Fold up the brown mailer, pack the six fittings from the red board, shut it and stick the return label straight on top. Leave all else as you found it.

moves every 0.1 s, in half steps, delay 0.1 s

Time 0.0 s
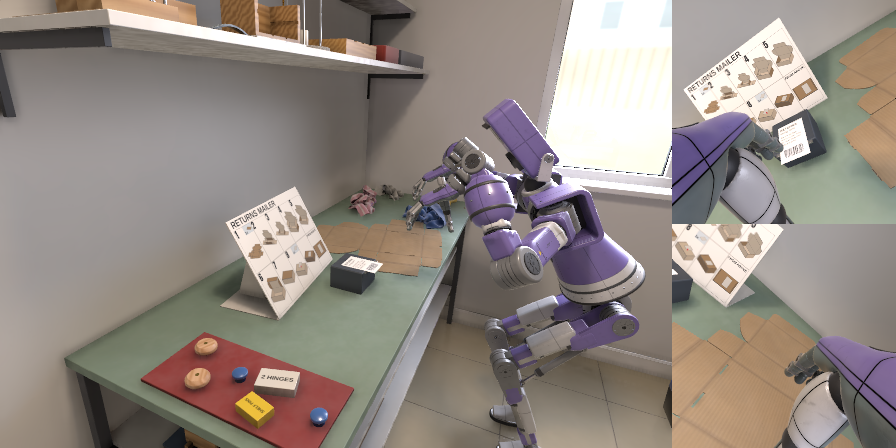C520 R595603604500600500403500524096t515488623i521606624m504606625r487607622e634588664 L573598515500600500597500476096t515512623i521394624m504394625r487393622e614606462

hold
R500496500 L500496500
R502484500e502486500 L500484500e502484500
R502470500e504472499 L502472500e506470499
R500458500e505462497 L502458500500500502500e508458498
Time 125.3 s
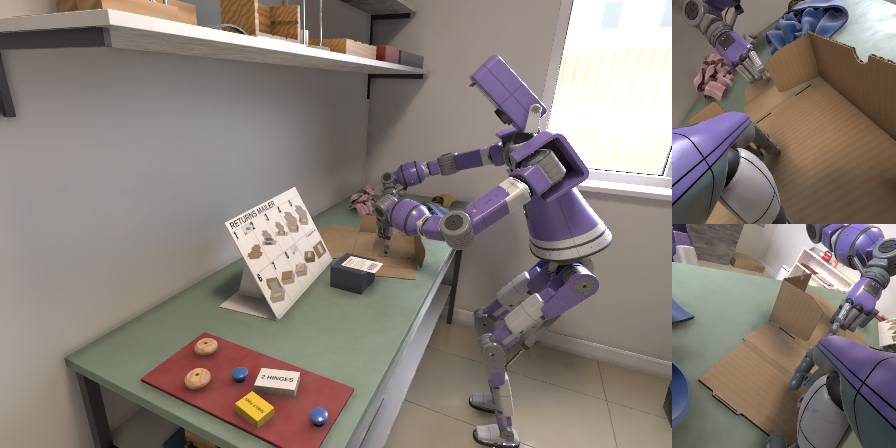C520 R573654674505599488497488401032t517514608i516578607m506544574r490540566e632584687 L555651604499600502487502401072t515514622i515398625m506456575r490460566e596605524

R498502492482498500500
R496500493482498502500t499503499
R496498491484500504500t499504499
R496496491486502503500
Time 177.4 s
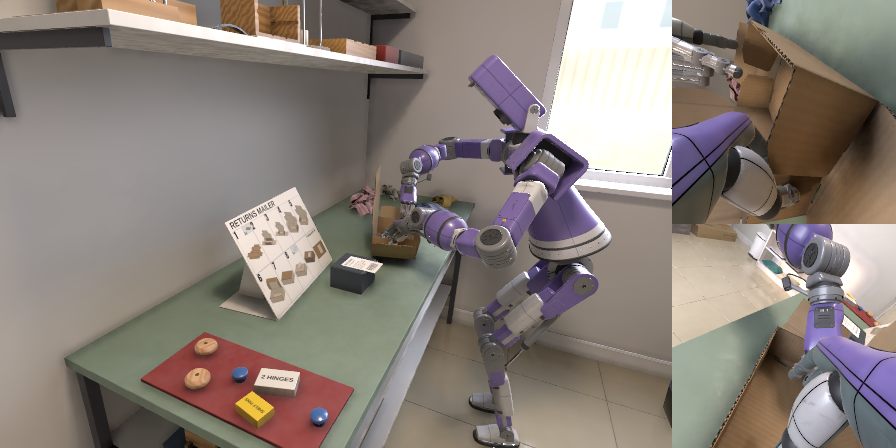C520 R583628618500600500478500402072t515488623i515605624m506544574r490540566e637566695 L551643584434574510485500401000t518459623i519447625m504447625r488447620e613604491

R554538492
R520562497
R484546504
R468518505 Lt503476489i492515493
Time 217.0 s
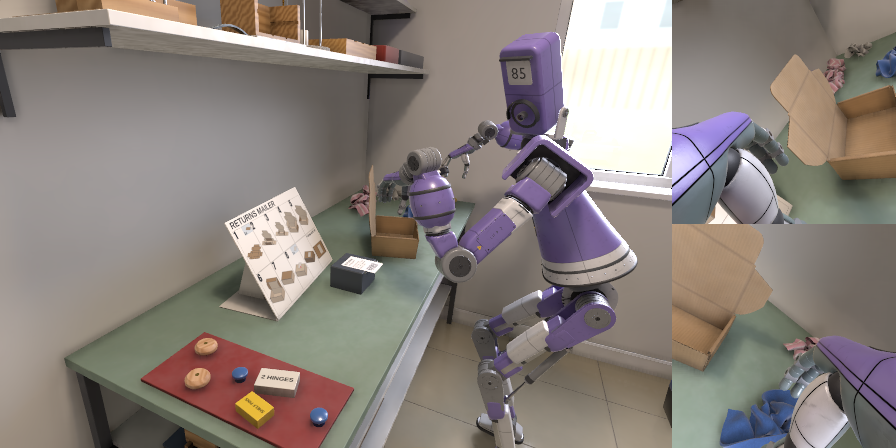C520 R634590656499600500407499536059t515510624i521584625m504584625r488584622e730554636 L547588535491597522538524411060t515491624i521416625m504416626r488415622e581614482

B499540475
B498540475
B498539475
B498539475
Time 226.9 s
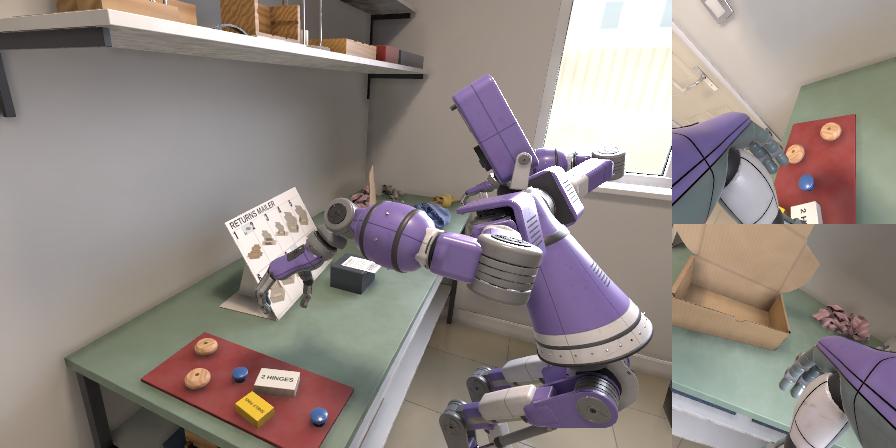C520 R638617607499600499420500560059t515510624i521584625m504584625r488584622e722556557 L479609421496600501598504518060t515491624i521416625m504416626r488415622e567567381

L513504486499496494500e506500499
hold
L500500500500500498500
hold
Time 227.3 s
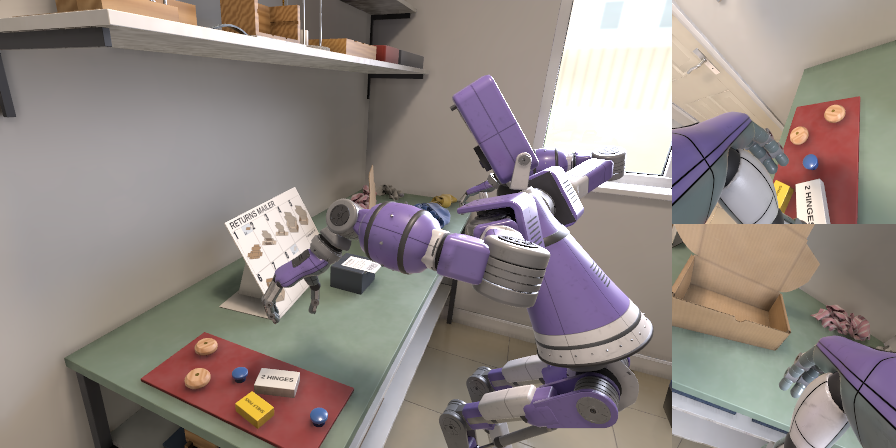C520 R638617607499600499420500560059t515510624i521584625m504584625r488584622e722556557 L481610419500600500598500521060t515491624i521416625m504416626r488415622e568567381

hold
hold
Lt500503501i500496501m500498500r500502500
Lt500510501i501491502m501492501r500517494
Lt500516500i502483500m502485501r501535478
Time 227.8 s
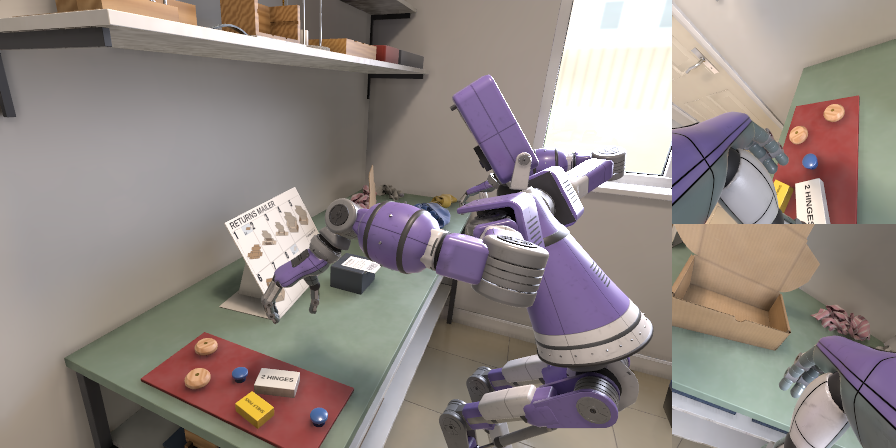C520 R638617607499600499420500560059t515510624i521584625m504584625r488584622e722556557 L481610419500600500598500520067t515494625i521411626m504413626r488420620e568567381

Lt500517498i502484498m502482499r502540456
Lt500512498i502489498m502486499r502526454
Lm501492499r501509468
Lr501501487
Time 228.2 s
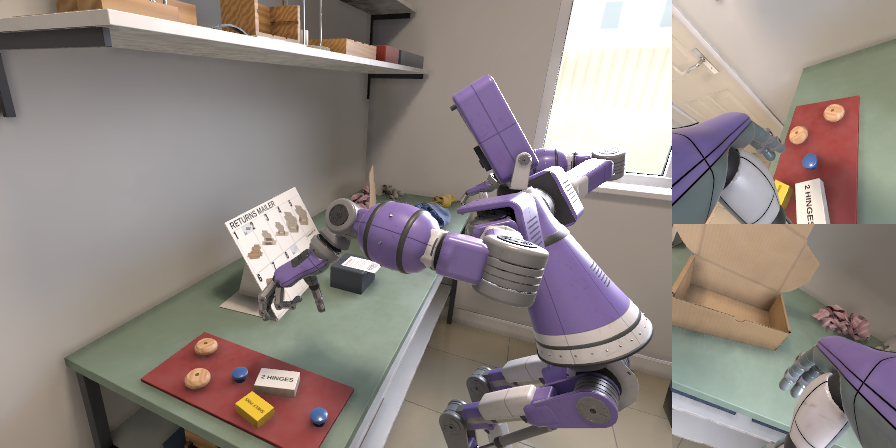C520 R638617607499600499420500560059t515510624i521584625m504584625r488584622e722556557 L481610419500600500598500520096t515511623i524395625m506395626r490460570e568567381

Lr500500496
hold
L501502498500504500500t500492502i500503501m500503500r500500499
L505508488500518500500t500487502i500509501m500509500
L511514477500530500500t500485501i500511500m500512500
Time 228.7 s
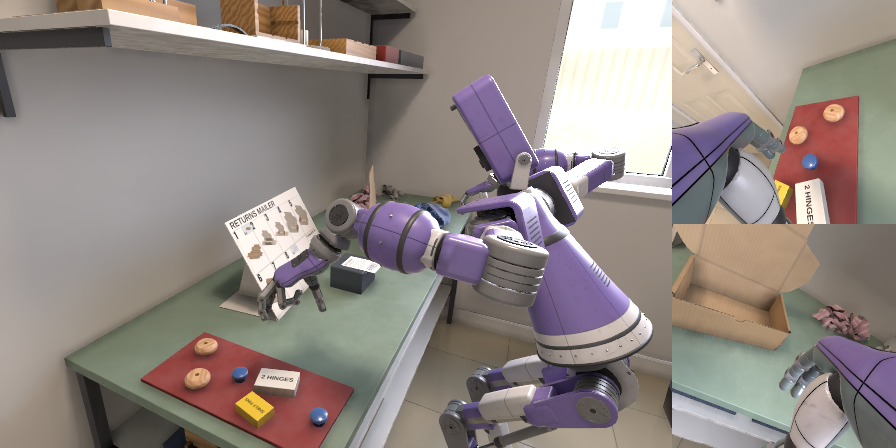C520 R638617607499600499420500560059t515510624i521584625m504584625r488584622e722556557 L481611418500600500598500517096t515508624i524398626m506395625r490460566e569567380

L513516472500536502500t500489500m500512500
L513518472500538502500t500492499i500503498m500512500
L511518472500538500500i500505499m500512500
L511518470500538500500t500494500i500510500m500505500
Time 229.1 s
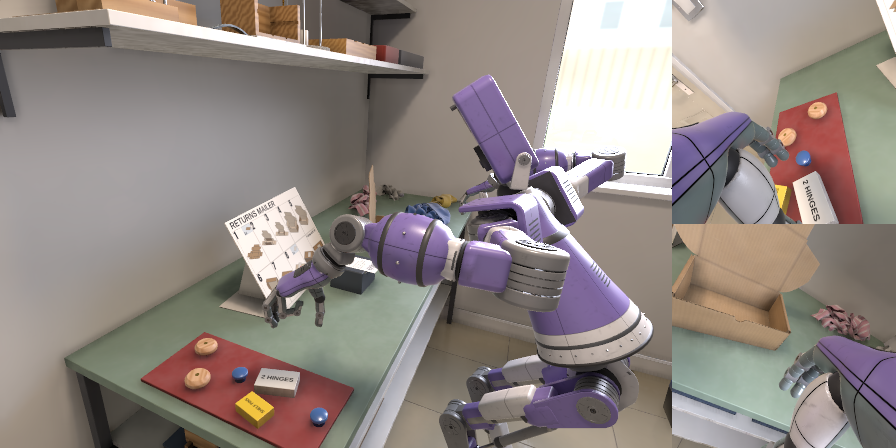C520 R638617607499600499420500560059t515510624i521584625m504584625r488584622e722556557 L484614412500600500600500491068t515493624i524408625m506411625r490460566e577568378

L513518472500538500500t500495500i500505500m500505500e519524493
L513518472500538500500i500504500e515534492
L511518472500538500500t500496500m500504500
L511518472500538500500t501484498i499509499m500508498r500500498
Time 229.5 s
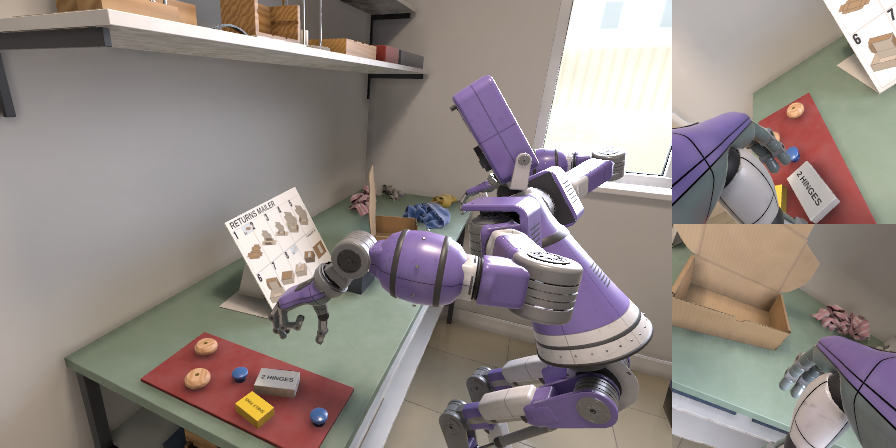C520 R638617607499600499420500560059t515510624i521584625m504584625r488584622e722556557 L487618406500600500593501463056t515488624i524416626m506418626r490460566e580574376

L514518474500538500500t500498500i500501500m500502500r501500500
L513518472500538500500t500504500i501500500m500498500r500500501
L513520472500538500500i501497500r500500501
L511520472500538500500
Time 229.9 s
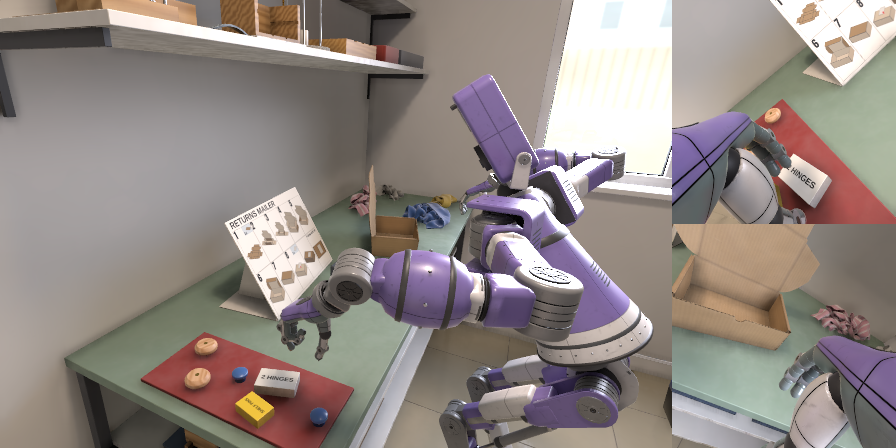C520 R638617607499600499420500560059t515510624i521584625m504584625r488584622e722556557 L489622401500600501579501439051t515485624i524419625m506420625r490460566e580580376

L511518472498538500500
L513518472498538499500
L513518472500538498500
L511518472500538500500
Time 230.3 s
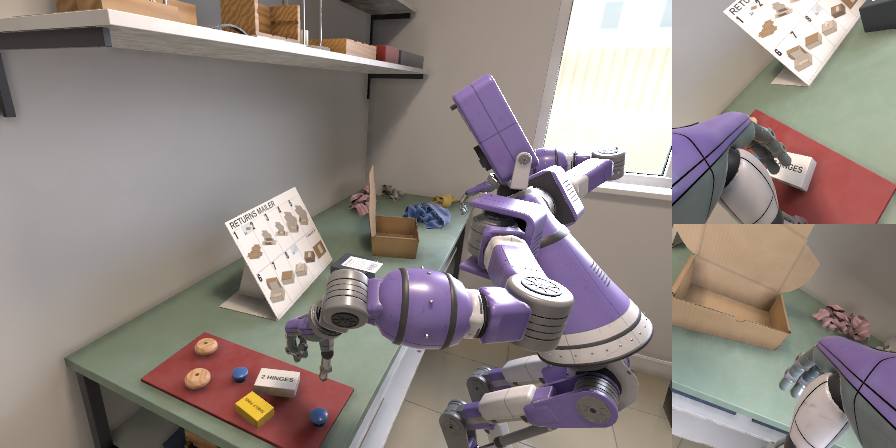C520 R638617607499600499420500560059t515510624i521584625m504584625r488584622e722556557 L492626395500600500559500419054t515488624i524418625m506418625r490460566e576583377

L511518472500538500500
L511516477500534500500
L507510486498520500500
hold
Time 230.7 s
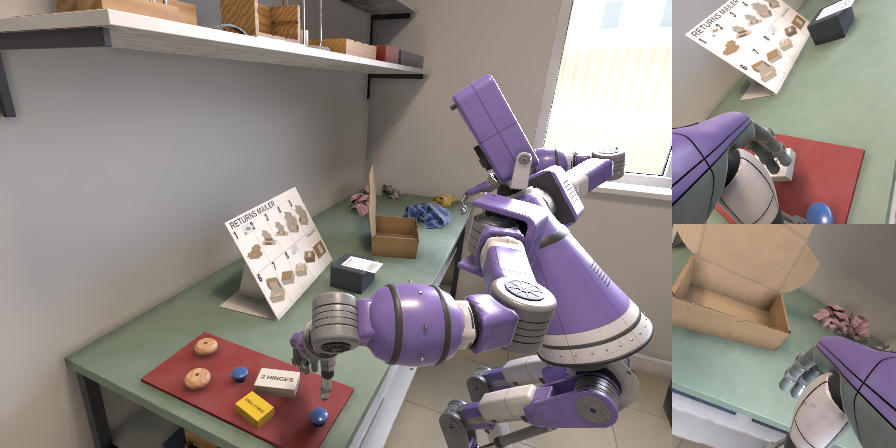C520 R638617607499600499420500560059t515510624i521584625m504584625r488584622e722556557 L495630389499600501536501407054t515488624i524418625m506418625r490460566e572585378

hold
hold
L503544497
L507586494
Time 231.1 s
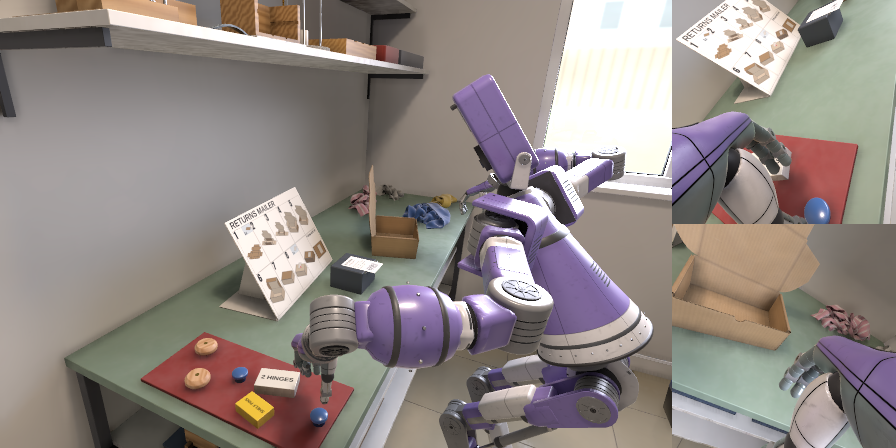C520 R638617607499600499420500560059t515510624i521584625m504584625r488584622e722556557 L495630389499600500535500406054t515488624i524418625m506418625r490460566e572585378

L505594495
L501574498
L500542500500500500500
hold
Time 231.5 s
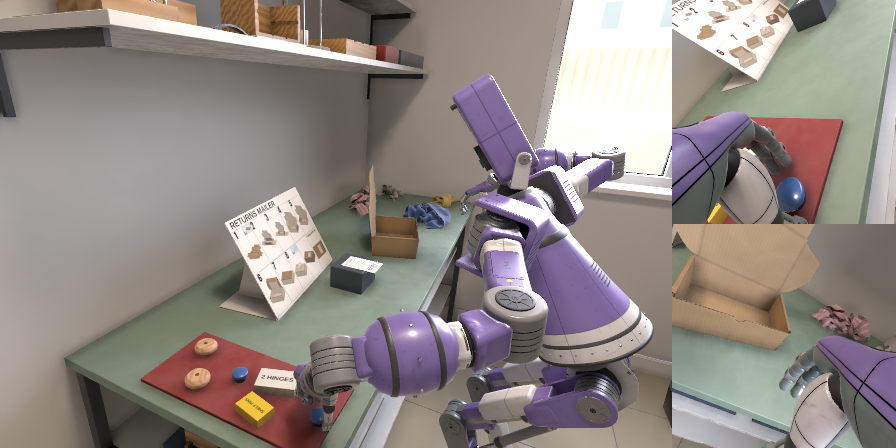C520 R638617607499600499420500560059t515510624i521584625m504584625r488584622e722556557 L496648388500600500536500407054t515488624i524418625m506418625r490460566e571590378

hold
L500500500
Lt500496500i500503500m500502500
Lt500494500i500505500m500505500
Li500505500
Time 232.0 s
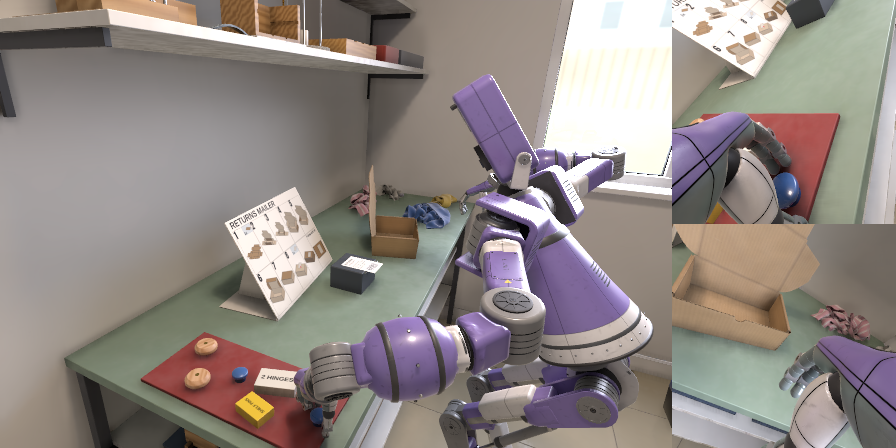C520 R638617607499600499420500560059t515510624i521584625m504584625r488584622e722556557 L496649388500600500536500407049t515485624i524421625m506420625r490460566e571590378

Lt500496500i500505500m500505500
Lt500496500i500505500m500504500
Li500505500m500504500
Lt500496500i500504500m500504500
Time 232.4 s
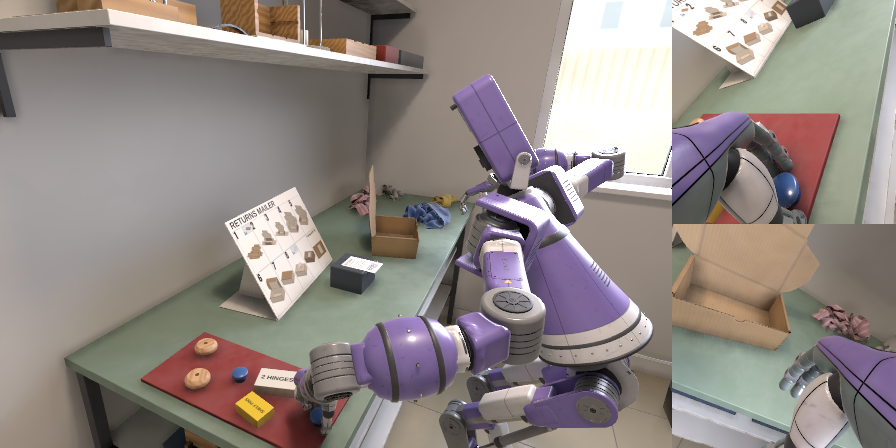C520 R638617607499600499420500560059t515510624i521584625m504584625r488584622e722556557 L496649388500600500536500407039t515481624i524427625m506426625r490460566e571590378

Lt500496500i500504500m500504500
Lt500496500i500504500m500504500
Lt500496500i500504500m500504500
Lt500495500i500504500m500504500
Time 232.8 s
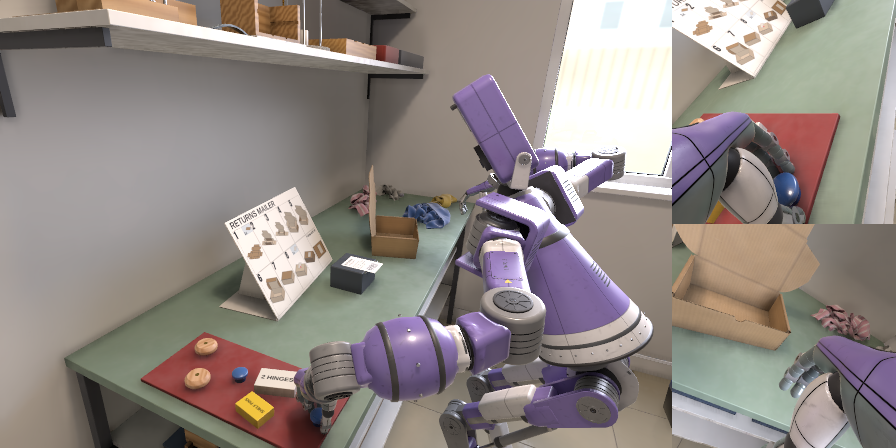C520 R638617607499600499420500560059t515510624i521584625m504584625r488584622e722556557 L496649388500600500536500407031t515478624i524432625m506431625r490460566e571590378

Lt500495500i500504500m500504500
Lt500495500i500504500m500504500
Lt500494500i500504500m500504500
Lt500499500i500505500m500505500
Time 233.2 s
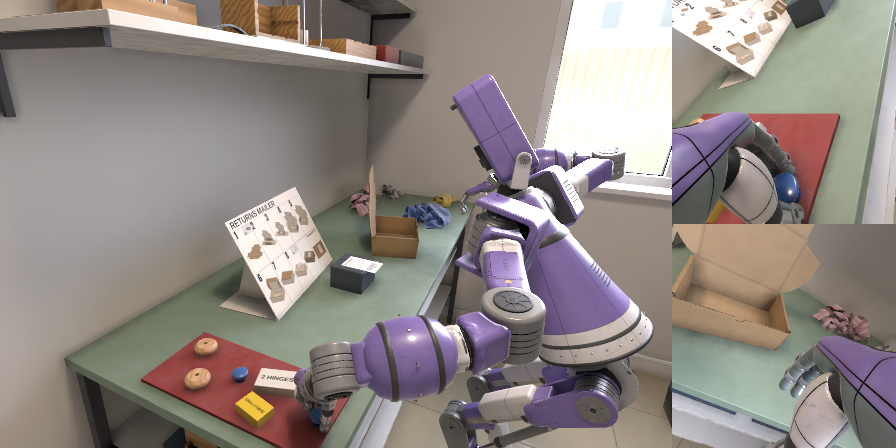C520 R638617607499600499420500560059t515510624i521584625m504584625r488584622e722556557 L496649388500600500536500407024t515475625i524437625m506435625r490460566e571590378

Li500505500m500499500
Li500505500
Lt500494499i499500500m500502499
Lt500489498i499502499m500505499r500500498
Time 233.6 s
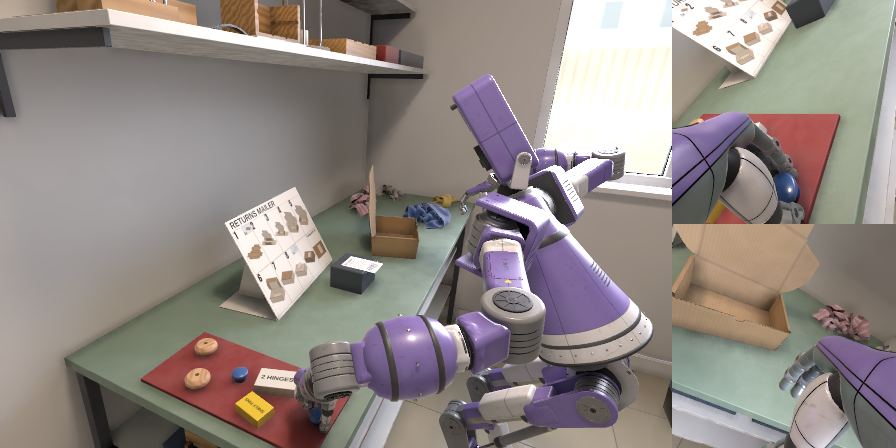C520 R638617607499600499420500560059t515510624i521584625m504584625r488584622e722556557 L496649388500600500536500407023t515475625i524440626m506435625r490460566e571590378

Lr500500497
Lt501490498i499504499m500504499r500500497
Lr500500497
Lm500505498r500500497
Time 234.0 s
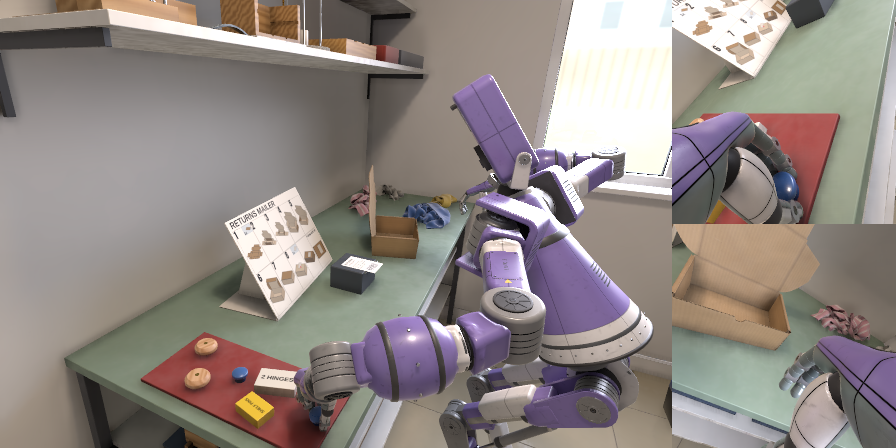C520 R638617607499600499420500560059t515510624i521584625m504584625r488584622e722556557 L496649388500600500536500407020t515473625i524439626m506437625r490460563e571590378

Lr500500497
hold
Lr500499498
L500500500
L500466502
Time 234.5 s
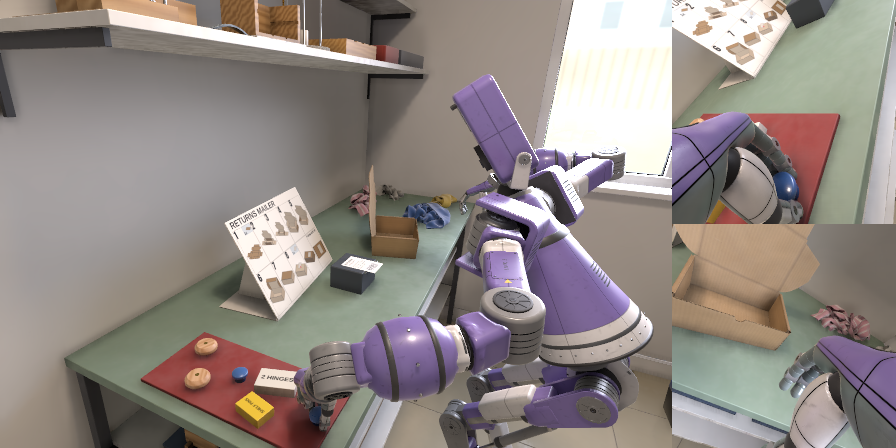C520 R638617607499600499420500560059t515510624i521584625m504584625r488584622e722556557 L496649388500600500536500407020t515473625i524439626m507437625r490459559e571590378

L502422508r500499498e509486494
L512416532
L525436564500502500500
L533462589
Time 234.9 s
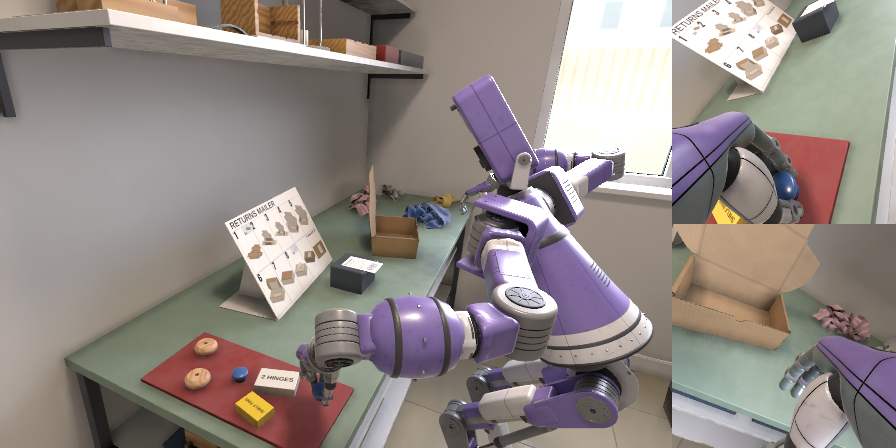C520 R638617607499600499420500560059t515510624i521584625m504584625r488584622e722556557 L498635393500600500535500406020t515473625i524439626m507437625r490458557e574587377

L535484596502502500500
L537494604502504500500
L537494604
L539494606502504500500
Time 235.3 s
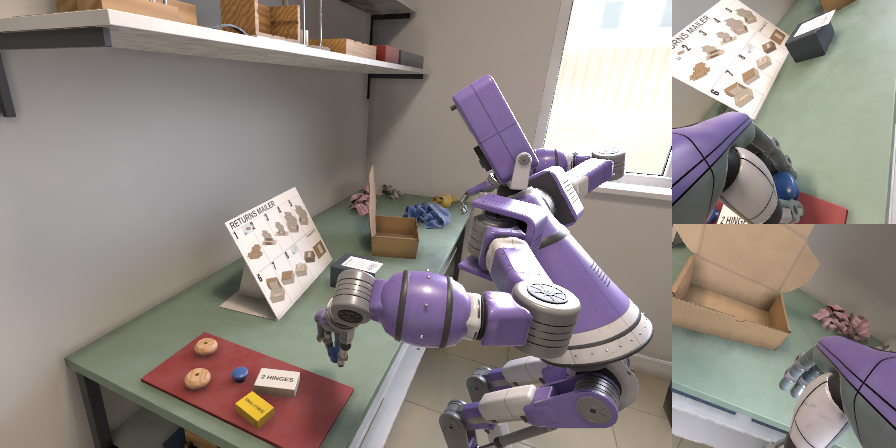C520 R638617607499600499420500560059t515510624i521584625m504584625r488584622e722556557 L506631417500600500533500406019t515473625i524439626m507437625r490458557e582584376

L538494602e504496499
L536494600502502500500e492498502
L537494604502502500500e484494502
L539494604502504500500e472490505
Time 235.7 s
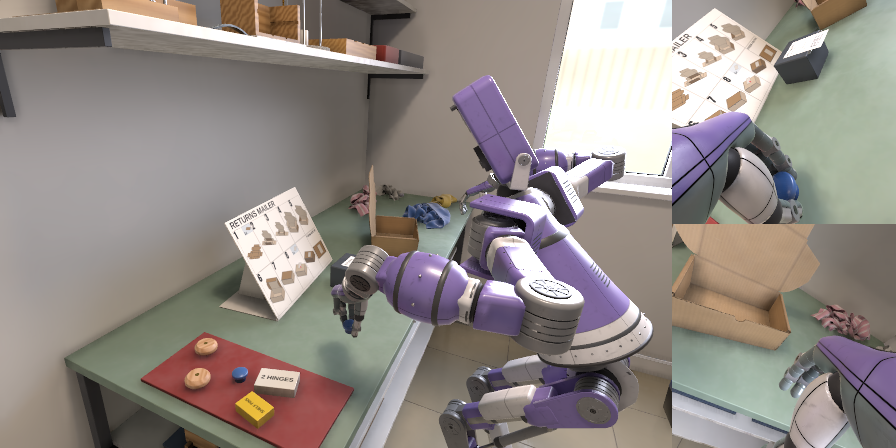C520 R638617607499600499420500560059t515510624i521584625m504584625r488584622e722556557 L514630439500600500532500405019t515472625i524439626m507437625r490458557e581583376

L536492602e463488507
L538494602502502500500e455492509
L539494604502504500500t500492498
L537494604502508491500
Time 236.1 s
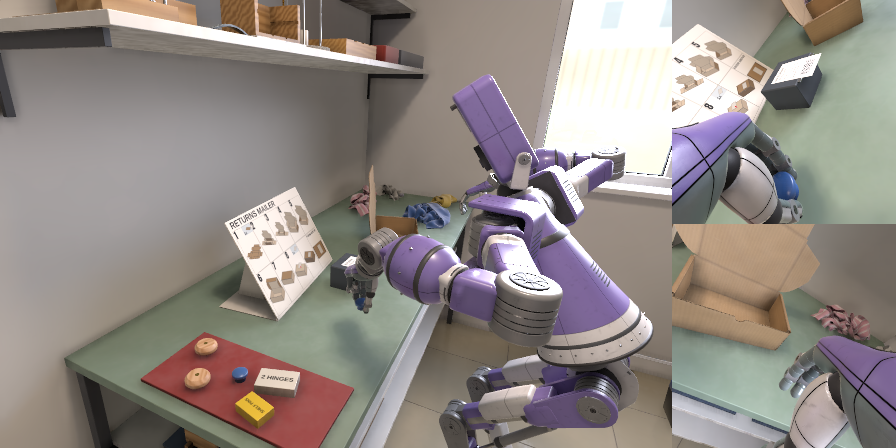C520 R638617607499600499420500560059t515510624i521584625m504584625r488584622e722556557 L522628461500600500529500404019t515472624i524439626m507437625r490458557e571580378

L534494603502512483500
L533494603499512482500
L534494603496510484500
L536494602493508489500
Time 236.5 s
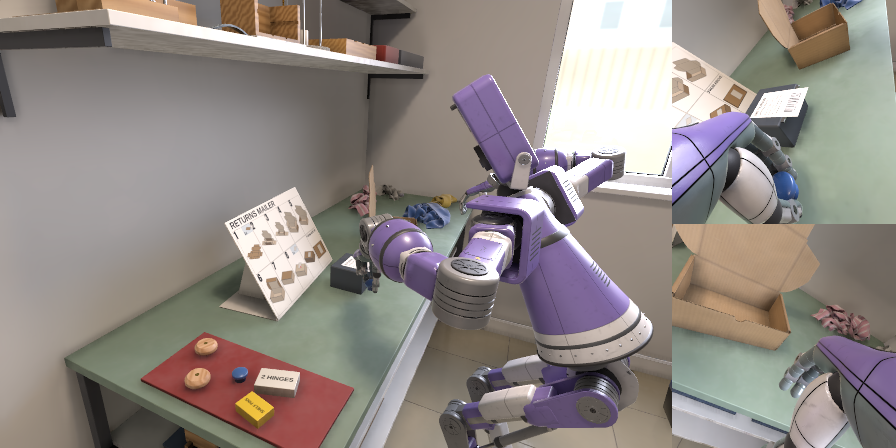C520 R638617607499600499420500560059t515510624i521584625m504584625r488584622e722556557 L530627483512599498521496402019t515472624i524439626m507437625r490458557e548580389

L537494604492506494500
L536494602494502500500
L539492606495500505500
L541492605499498511500e423500619
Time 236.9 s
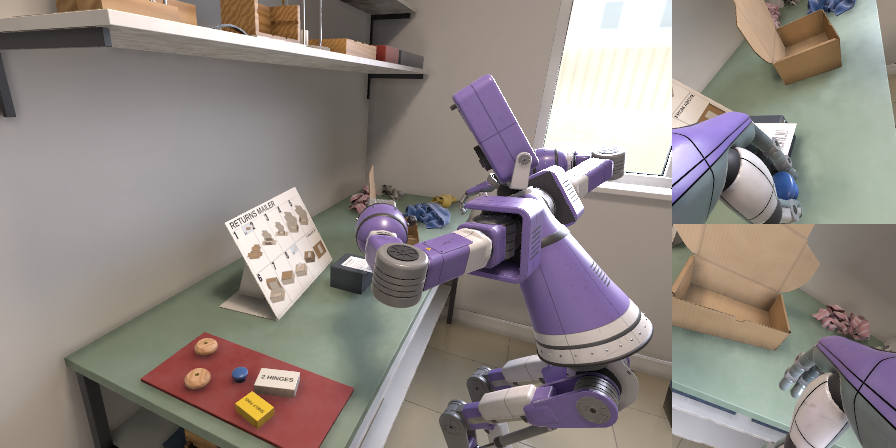C520 R638617607499600499420500560059t515510624i521584625m504584625r488584622e722556557 L538626505513599492518490402019t515472624i524439626m507437625r490458557e526583411

L540492601503496514500
L540492599510496516500t500494499
L540494601515494517500
L540494601511496512500
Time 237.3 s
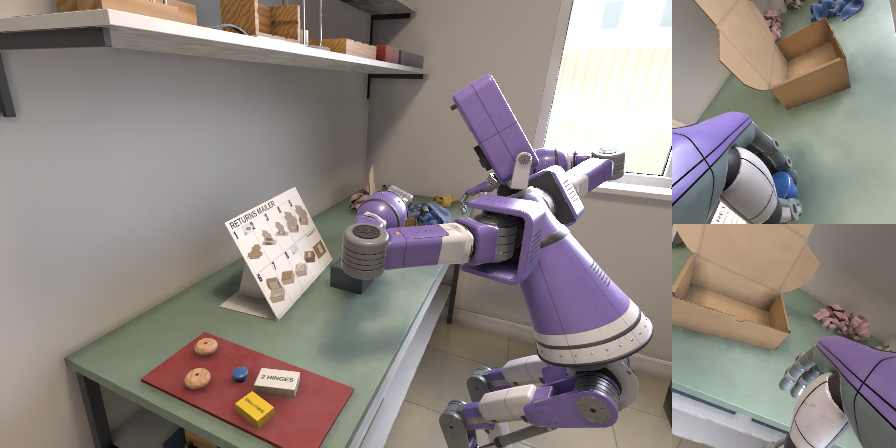C520 R638617607499600499420500560059t515510624i521584625m504584625r488584622e722556557 L546624528502600498522497403017t515471624i523440625m507438625r490458557e515583438

L538494602505500505500e486496623
L536494602502502501500e497492618
L539494604e508496620
L536494602502504500500i500503499m499505499e518496611
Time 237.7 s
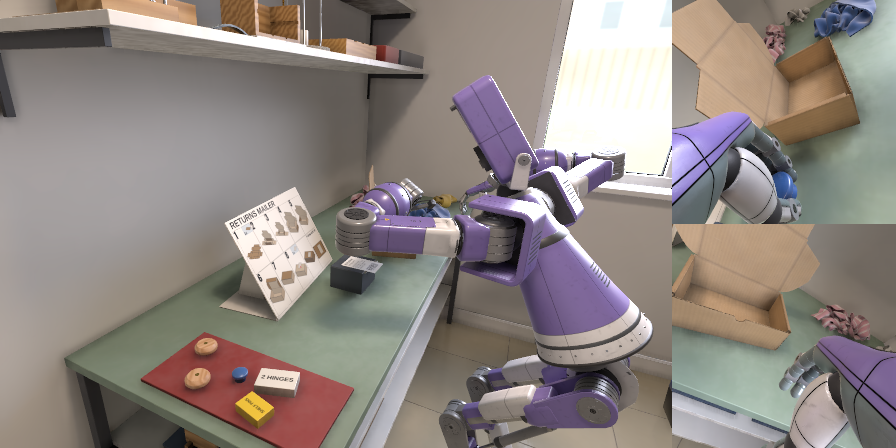C520 R638617607499600499420500560059t515510624i521584625m504584625r488584622e722556557 L553623547500600500522500402017t515471624i523441625m507438625r490458557e514582458

L534498601e527496605
L533496605t500494499e532494599
L533498603502502500500m500504498
L533498605502504500500
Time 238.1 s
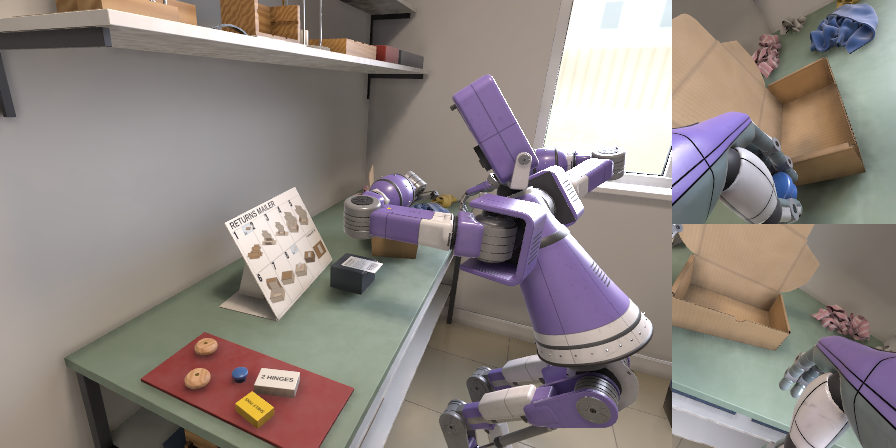C520 R638617607499600499420500560059t515510624i521584625m504584625r488584622e722556557 L562622572500600500520500402016t515471624i524441625m506438625r490458557e521581487

L533498603
L531496604500502502500
L531496606502504501500e564494581
L533496605e568492573
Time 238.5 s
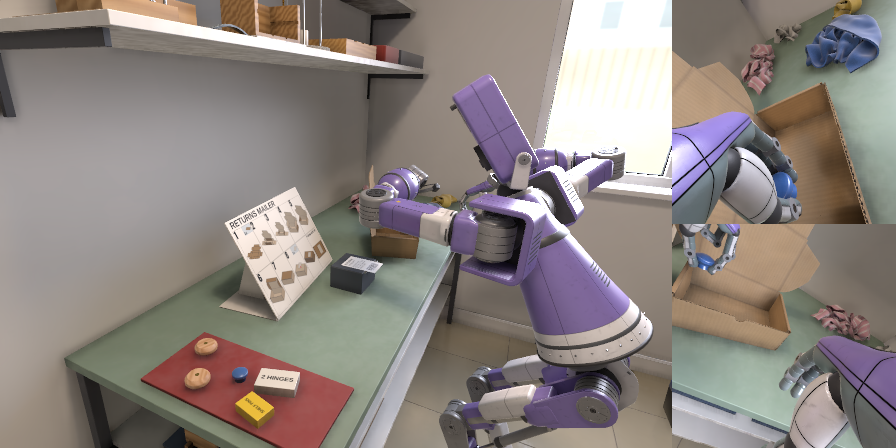C520 R638617607499600499420500560059t515510624i521584625m504584625r488584622e722556557 L569622594500600499518499402016t515471624i524441625m506438625r490458557e534580506

L533498603502502500500e578480571
L528508600e588486568
L525518599502502501500e597502564
L517552574
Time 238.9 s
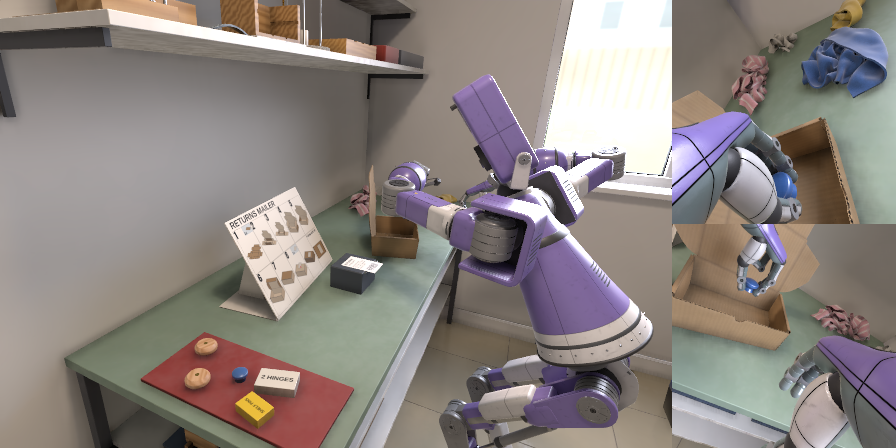C520 R638617607499600499420500560059t515510624i521584625m504584625r488584622e722556557 L575623613500600499517499401016t515471624i524441625m506438625r490458557e547578518

L507584542502502501500
L497598519
L492594508
L493578504
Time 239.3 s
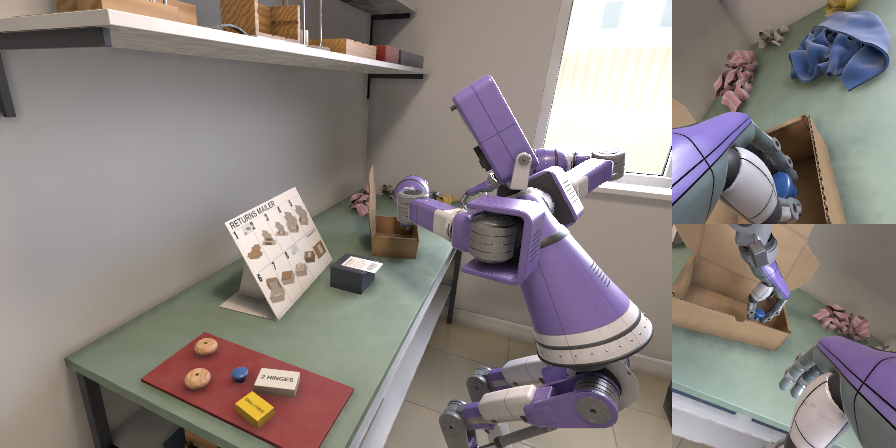C520 R638617607499600499420500560059t515510624i521584625m504584625r488584622e722556557 L576642622500600500515500401016t515471624i524441625m506438625r490458557e561589525

L498558500502500500500t500496499i500501499m500503498r500500501
L498530500
L498512500r500500502
Lm500504499
